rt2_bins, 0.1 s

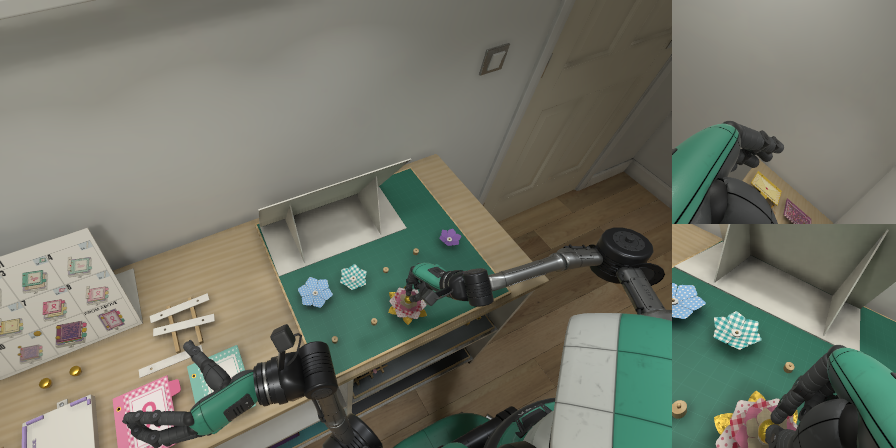R 469 10 918, 3 27 -96, 100 -2 2, 0, tips 15 37 124, 17 54 126, 6 44 74, -10 40 66, -21 39 60. L 382 527 1248, 73 67 -14, 65 -74 -16, 96, tips 15 12 123, 21 -106 124, 4 -106 125, -13 -107 122, -28 -104 102. Base. Camera 141 351 1829, 54 -23 -81, -42 -91 -2

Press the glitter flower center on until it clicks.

0 128 128 125 127 128 128 254 128 129 128 128 128 128 128 128 128 128 128 128 128 128 128 128 128 128 128 128 128 0 128 128 128 128 128 128 128 128 128 128 128 128 128 128 128 128 128 128
